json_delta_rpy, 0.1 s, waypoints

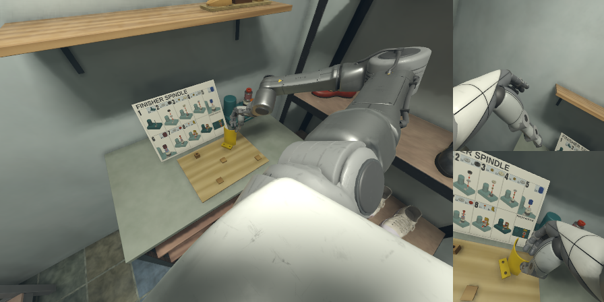R 424 -560 143, 14 20 -97, 83 -56 0, 24, tips 15 31 134, 26 71 135, 7 71 135, -11 44 72. L 505 106 561, 48 -77 -43, -88 -42 -23, 104, tips 9 10 133, 25 -112 135, 6 -113 135, -11 -113 131. Base. Head -53 50. Camera 100 -63 675, 38 -51 -77, -80 -60 0

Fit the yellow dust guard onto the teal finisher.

{"right": {"position": {"x": -0.6, "y": 1.4, "z": -12.7}, "rotation": {"roll": 0.3, "pitch": -0.2, "yaw": -0.8}, "thumb": {"thumb_x": 0.2, "thumb_y": -0.3, "thumb_z": 0.4}, "index": {"index_x": -0.3, "index_y": -0.9, "index_z": -0.2}, "middle": {"middle_x": 0.0, "middle_y": -0.4, "middle_z": 0.4}, "ring": {"ring_x": 0.0, "ring_y": 0.0, "ring_z": 0.2}}, "left": {"position": {"x": -0.2, "y": 0.4, "z": -0.5}, "rotation": {"roll": -0.1, "pitch": -0.1, "yaw": 0.0}}, "base": {"forward": -0.1, "left": 0.0, "turn_left": 0.0}, "head": {"pan": 0.6, "tilt": -0.5}}
